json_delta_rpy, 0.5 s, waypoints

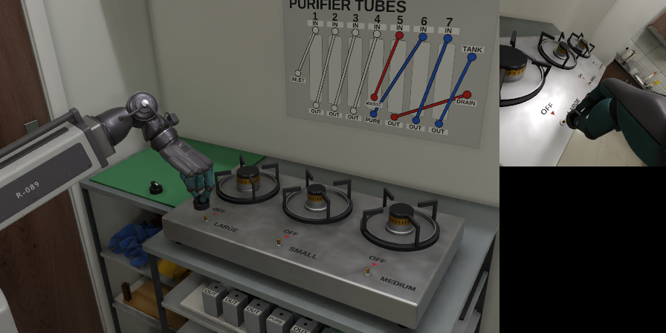R 534 -248 151, 1 -3 -100, 13 -99 4, 7, tips 15 37 121, 23 59 122, 6 58 123, -8 29 64, -17 31 56. Base. Camera -216 -939 706, 73 53 -44, 56 -82 -7

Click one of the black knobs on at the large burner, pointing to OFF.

{"arm": {"position": {"x": 3.1, "y": 0.3, "z": -10.6}, "rotation": {"roll": 0.0, "pitch": -0.1, "yaw": -0.5}, "grip": 0.00, "thumb": {"thumb_x": 0.8, "thumb_y": 19.1, "thumb_z": -8.0}, "index": {"index_x": -1.1, "index_y": -7.6, "index_z": -2.0}, "middle": {"middle_x": -0.6, "middle_y": -11.7, "middle_z": -5.4}, "ring": {"ring_x": -0.8, "ring_y": 0.6, "ring_z": -1.0}, "little": {"little_x": 0.8, "little_y": 0.0, "little_z": 0.6}}, "base": {"forward": -0.1, "left": 0.0, "turn_left": 0.0}}
